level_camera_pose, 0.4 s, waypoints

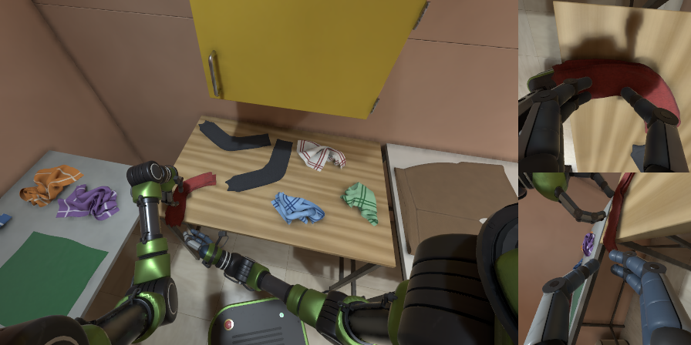R -250 789 282, -79 14 59, 38 87 30, 14, tips 0 -16 146, 12 15 147, -12 16 146. L -325 773 434, -1 100 -6, 23 6 97, 42, tips 0 33 147, 12 -26 147, -12 -26 146. Base. Head -9 54. Camera 1595, 0 82 58, 100 0 0
R437697321421514559538587530014t500500500i500500500m500500500 L419693358499600494523506597042t500500500i500500500m500500500 B500500500 E500500

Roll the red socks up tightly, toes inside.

R437697320421514560538587530014 L416694337504598521515479597046t500500499i500496500m500495500
